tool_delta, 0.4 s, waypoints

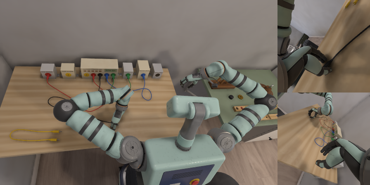R 422 690 556, 0 100 0, -100 0 9, 26, tips 13 20 104, 18 59 105, 4 59 105. L 22 839 347, 0 100 0, 23 0 97, 26, tips 13 -20 105, 17 -58 105, 4 -59 105. Base. Camera 1653, 16 81 56, 98 -19 0

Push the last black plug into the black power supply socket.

R500500500500500500501t500499500i500500500 L500500503500500500498t500497500i500502500m500502500
